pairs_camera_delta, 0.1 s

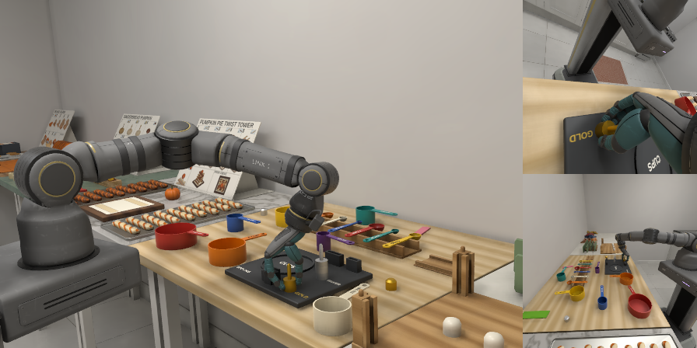R 53 215 1058, 25 96 13, -94 21 26, 19, tips 6 22 104, 19 51 105, 3 55 105. Base. Camera 444, -6 -98 -19

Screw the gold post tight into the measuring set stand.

position x=+1 y=+2 z=+3 rotation rx=+0.3 ry=-0.1 rz=-0.3 grip=+2 thumb thumb_x=+0 thumb_y=+0 thumb_z=+0 index index_x=+0 index_y=+0 index_z=+0 middle middle_x=+0 middle_y=+2 middle_z=+0 | base forward=+0 left=+0 turn_left=+0.0
